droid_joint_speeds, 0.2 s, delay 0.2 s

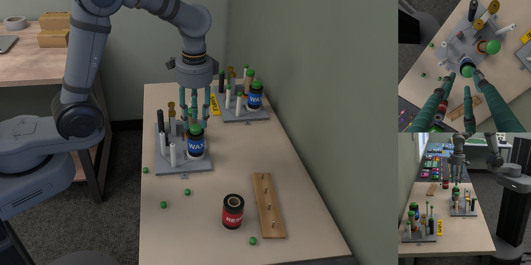R joints 29 -16 13 111 -18 65 8, 504 -151 163, 0 0 -100, 63 78 0, 46. Torso joints 711. Base. Camera 11 -723 718, 52 58 -62, 75 -66 0

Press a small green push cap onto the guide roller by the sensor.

[0.38, 0.07, -0.22, 0.47, 0.09, -0.30, -0.36, 0.76, 0.000, 0.000, 0.000, 0.00]
